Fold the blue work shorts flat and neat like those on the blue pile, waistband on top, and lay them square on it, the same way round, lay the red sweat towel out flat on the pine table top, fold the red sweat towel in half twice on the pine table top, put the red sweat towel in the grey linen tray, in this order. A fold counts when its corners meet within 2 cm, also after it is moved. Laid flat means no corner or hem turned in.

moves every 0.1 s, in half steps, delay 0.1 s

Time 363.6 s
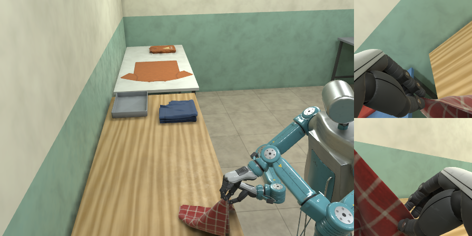C528 R549730488418552475445444562014t515532625i521561625m504561625e612722557 L543696458470595491591531527000t514460624i522447626m504448626e621683412

R504516512494504498500
R504514512496504500500
R504510508498502500500
hold
hold
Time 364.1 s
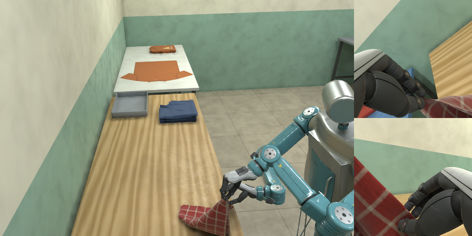C528 R550733491418552475446447565014t515532625i521561625m504561625e613724558 L543696458470595491591531527000t514460624i522447626m504448626e621683412

hold
R500504502498500498500
R500508506498498496500e494498510
R500512510498496496500
R498514512498496496500
R500518512496496494500
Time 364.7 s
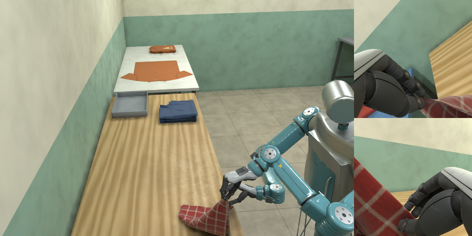C528 R550735492420554473444449565014t515532625i521561625m504561625e612724561 L543696458470595491591531527000t514460624i522447626m504448626e620683412

R502520512496496494500
R502520514496496494500
R502520514496496492500
R504520514496496492500
R504518514496496494500
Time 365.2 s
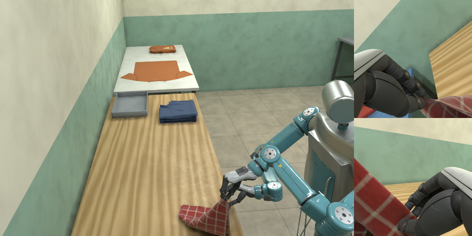C528 R550741496425558468438455564014t515532625i521561625m504561625e613727567 L543696458470595491591531527000t514460624i522447626m504448626e620683412

R504518514498498494500
R506518510498498494500
R504514508498498496500
R504510506498498498500
R502506504
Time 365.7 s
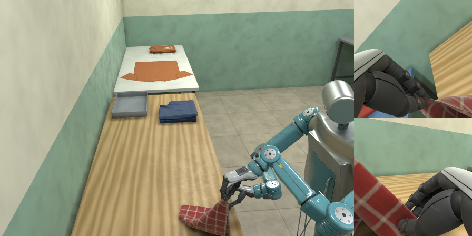C528 R552745498428560465435460564014t515532625i521561625m504561625e614729571 L543696458470595491591531527000t514460624i522447626m504448626e620683412

hold
hold
Rt500504500i500498500m500497500
Rt500506500i500496500m500495500
Ri500496500m500495500
Rt500505500i500495500m500495500
